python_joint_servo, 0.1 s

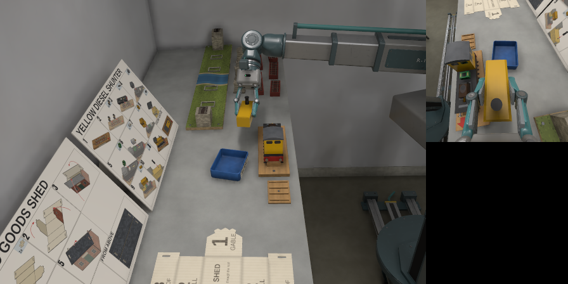R joints -67 94 112 124 49 -91 95, 161 714 115, -68 32 -66, 43 90 -1, 39. Torso joints 581. Base. Camera -877 982 767, 81 -12 -58, -21 -97 -9
arm.servo_j([-1.177, 1.648, 0.112, 0.124, 0.853, -1.587, 1.666])
arm.gripper.move(0.039)
torso.move(0.581)
base.move(0.000, 0.000, 0.000)

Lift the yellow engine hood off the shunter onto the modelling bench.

arm.servo_j([-1.169, 1.595, 0.127, 0.138, 0.849, -1.493, 1.678])
arm.gripper.move(0.033)
